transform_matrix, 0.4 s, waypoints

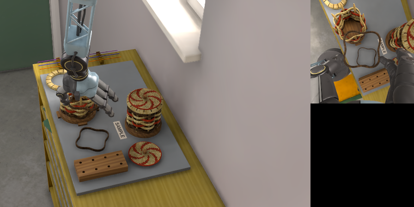R 559 17 174, 17 27 -95, 85 -52 1, 102, tips 0 -65 176, 30 102 173, 0 60 178, -30 97 175. Base. Camera 118 -1235 1315, 38 66 -65, 89 -45 7
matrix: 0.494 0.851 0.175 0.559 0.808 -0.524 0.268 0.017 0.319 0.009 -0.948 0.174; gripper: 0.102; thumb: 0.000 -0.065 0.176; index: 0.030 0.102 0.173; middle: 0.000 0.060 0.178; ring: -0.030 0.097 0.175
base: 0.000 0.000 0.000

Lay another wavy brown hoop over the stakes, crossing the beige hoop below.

matrix: 0.706 0.668 0.237 0.557 0.632 -0.745 0.215 0.113 0.320 -0.002 -0.947 0.176; gripper: 0.087; thumb: 0.000 -0.054 0.176; index: 0.030 0.098 0.175; middle: 0.000 0.043 0.177; ring: -0.030 0.094 0.176
